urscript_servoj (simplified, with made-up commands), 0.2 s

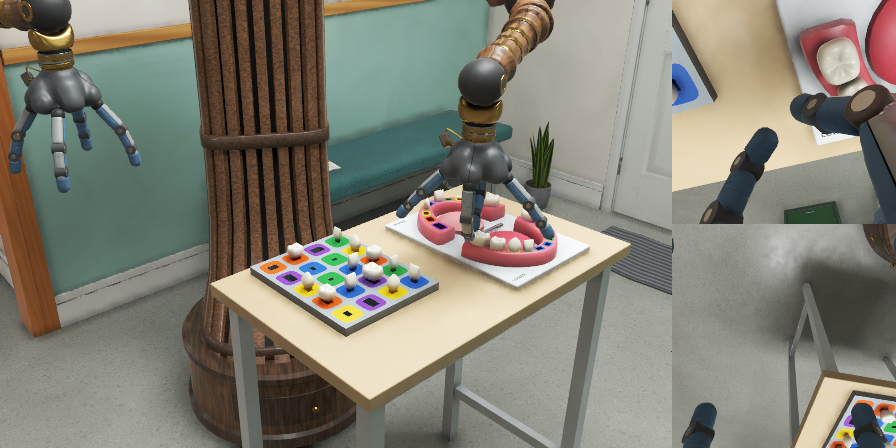R joints 74 77 -91 121 78 -96 -43, 557 -377 231, 0 0 -100, 0 100 0, 195, tips 0 -110 179, 109 0 179, 0 109 179, -109 0 179. L joints 55 77 -101 90 76 -79 8, 709 362 103, 0 0 -100, -87 49 0, 21, tips 0 21 179, 139 0 163, 0 -20 178, -140 0 162. Torso joints 410. Base. Camera 1859 -43 689, -89 11 -43, 13 99 -2
right: servoj([1.2919, 1.3368, -1.5930, 2.1120, 1.3570, -1.6711, -0.7587])
right: rq_move(0)
right: set_thumb([0.000, -0.110, 0.179])
right: set_index([0.109, 0.000, 0.179])
right: set_middle([0.000, 0.109, 0.179])
right: set_ring([-0.109, 0.000, 0.179])
left: servoj([0.9685, 1.3400, -1.7712, 1.5754, 1.3294, -1.3746, 0.1432])
left: rq_move(227)
left: set_thumb([0.000, 0.021, 0.179])
left: set_index([0.139, 0.000, 0.163])
left: set_middle([0.000, -0.020, 0.178])
left: set_ring([-0.140, 0.000, 0.162])
set_torso([0.410])
set_base([0.000, 0.000, 0.0000])

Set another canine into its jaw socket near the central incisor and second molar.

right: servoj([1.2933, 1.3362, -1.5936, 2.1133, 1.3562, -1.6704, -0.7588])
left: servoj([0.8943, 1.3368, -1.7708, 1.5870, 1.3241, -1.3793, 0.1595])
left: rq_move(226)
left: set_index([0.145, 0.000, 0.158])
left: set_middle([0.000, -0.021, 0.178])
left: set_ring([-0.144, 0.000, 0.159])
set_base([0.000, 0.000, 0.0003])
